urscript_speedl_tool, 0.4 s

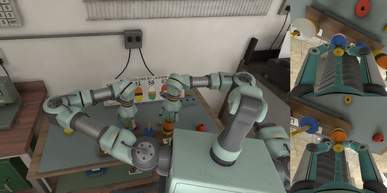R 151 704 670, 0 100 0, 100 0 3, 20, tips 0 -18 145, 15 9 145, -16 9 145. L -66 705 624, 0 100 -1, 40 1 92, 20, tips 0 18 145, 15 -10 145, -17 -8 145. Base. Camera 890, 2 63 77, 100 -3 0

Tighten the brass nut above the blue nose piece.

speedl(in_tool([0.001, -0.002, 0.000, 0.01, 0.02, 1.99]), a=5) # right
rq_move(214) # right
set_thumb([0.000, 0.000, 0.000]) # right
set_index([0.000, 0.000, 0.000]) # right
set_middle([0.000, 0.000, 0.000]) # right
speedl(in_tool([-0.001, 0.000, 0.001, 0.00, 0.02, 1.88]), a=5) # left
rq_move(214) # left
set_thumb([0.000, 0.000, 0.000]) # left
set_index([-0.001, 0.003, -0.001]) # left
set_middle([0.003, -0.002, -0.001]) # left
set_base([0.000, 0.000, 0.000])
